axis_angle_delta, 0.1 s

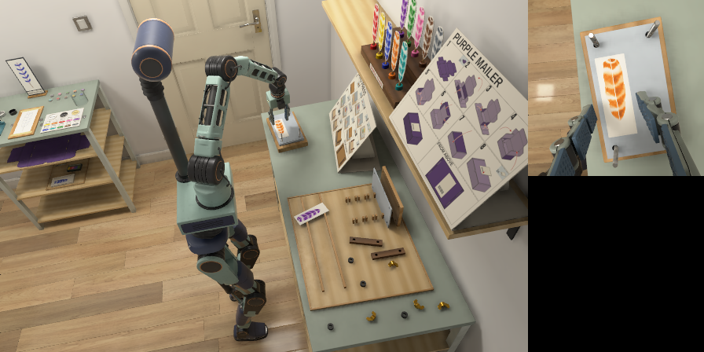R 356 493 120, -1 21 -98, 98 18 3, 58. Base. Camera 222 -1045 1399, 0 68 -73, 98 -14 -12

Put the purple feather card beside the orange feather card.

position: 0.5 -5.7 1.8; rotation: -0.09 -0.32 0.94 12.2; gripper: 6.1
base: 0.0 0.0 0.0
